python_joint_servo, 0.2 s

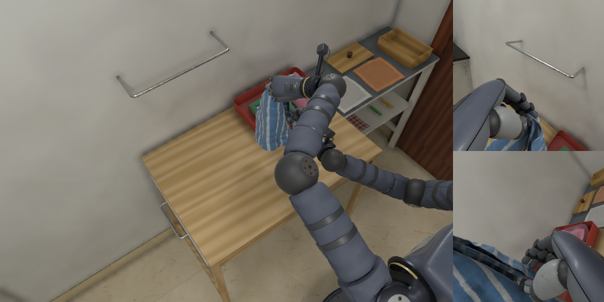R joints 36 -1 -42 91 134 66 -36, 689 -8 1113, 89 44 -9, 44 -90 0, 20, tips 15 29 124, 21 64 125, 4 65 126, -13 65 122, -28 67 109. L joints 121 8 -114 75 62 -77 149, 724 34 1271, 70 -26 -67, -44 -89 -10, 0, tips 10 -52 120, 22 -54 125, 4 -60 127, -11 -45 119, -28 -52 109. Torso joints 748. Base. Camera 43 551 2099, 53 -24 -81, -51 -86 -8
right.servo_j([0.624, -0.009, -0.735, 1.596, 2.347, 1.146, -0.620])
right.gripper.move(0.020)
right.move_thumb(0.015, 0.029, 0.124)
right.move_index(0.021, 0.064, 0.125)
right.move_middle(0.004, 0.065, 0.126)
right.move_ring(-0.013, 0.065, 0.122)
right.move_little(-0.028, 0.067, 0.109)
left.servo_j([2.109, 0.135, -1.981, 1.307, 1.077, -1.353, 2.601])
left.gripper.move(0.000)
left.move_thumb(0.010, -0.052, 0.120)
left.move_index(0.022, -0.054, 0.125)
left.move_middle(0.004, -0.060, 0.127)
left.move_ring(-0.011, -0.045, 0.119)
left.move_little(-0.028, -0.052, 0.109)
torso.move(0.748)
base.move(0.000, 0.000, 0.000)

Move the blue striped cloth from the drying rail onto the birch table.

right.servo_j([0.649, -0.012, -0.747, 1.568, 2.355, 1.149, -0.606])
right.gripper.move(0.021)
right.move_little(-0.028, 0.068, 0.109)
left.servo_j([2.110, 0.135, -1.981, 1.306, 1.078, -1.353, 2.601])
left.move_thumb(0.021, -0.082, 0.099)
left.move_index(0.020, -0.031, 0.114)
left.move_middle(0.005, -0.045, 0.119)
left.move_little(-0.028, -0.051, 0.109)
